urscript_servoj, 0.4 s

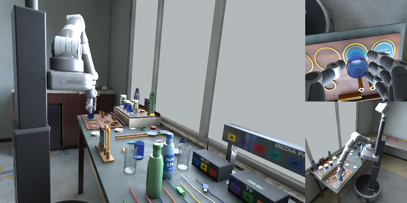R joints -68 53 -15 105 27 27 -46, 365 446 92, 3 6 -100, 40 91 6, 58, tips 0 -39 176, 30 34 178, 0 42 179, -30 34 178. Torso joints 878. Base. Camera -201 -937 421, 66 73 -15, 75 -66 8
servoj([-1.1853, 0.9267, -0.2694, 1.8256, 0.4732, 0.4677, -0.7954])
rq_move(158)
set_thumb([0.000, -0.039, 0.176])
set_index([0.030, 0.034, 0.178])
set_middle([0.000, 0.042, 0.179])
set_ring([-0.030, 0.034, 0.178])
set_torso([0.878])
set_base([0.000, 0.000, 0.0000])

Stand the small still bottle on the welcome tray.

servoj([-1.1900, 0.9126, -0.2750, 1.8330, 0.4663, 0.4762, -0.7933])
rq_move(151)
set_thumb([0.000, -0.044, 0.176])
set_index([0.030, 0.041, 0.178])
set_middle([0.000, 0.042, 0.178])
set_ring([-0.030, 0.041, 0.178])
set_base([0.000, 0.000, -0.0003])
